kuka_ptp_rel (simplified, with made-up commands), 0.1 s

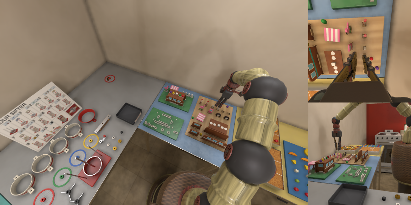R joints 15 41 21 65 1 53 -91, 727 -179 115, -2 2 -100, 97 -25 -2, 20. Torso joints 273. Base. Camera 53 204 935, 57 12 -81, 21 -98 0

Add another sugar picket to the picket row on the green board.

PTP_REL {A1 0.63, A2 1.88, A3 -0.45, A4 -1.70, A5 0.00, A6 0.27, A7 -0.62}
